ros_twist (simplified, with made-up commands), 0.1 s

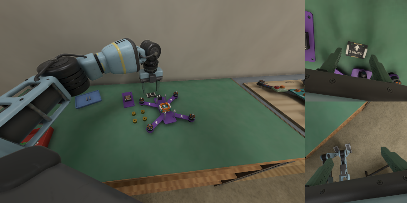R 366 -339 206, 0 0 -100, 0 -100 0, 110. L 645 185 36, -1 0 -100, 57 -82 0, 65. Base. Head 19 44. Camera 217 27 384, 68 24 -69, 33 -95 0

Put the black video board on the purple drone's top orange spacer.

right_twist: {linear: {x: 0.000, y: 0.000, z: 0.000}, angular: {x: 0.00, y: 0.00, z: 0.00}}
right_gripper: {position: 0.110}
left_twist: {linear: {x: 0.000, y: 0.000, z: 0.000}, angular: {x: 0.00, y: 0.00, z: 0.00}}
left_gripper: {position: 0.065}
cmd_vel: {linear: {x: 0.000, y: 0.000}, angular: {z: 0.00}}
head: {pan: 0.00, tilt: 0.00}
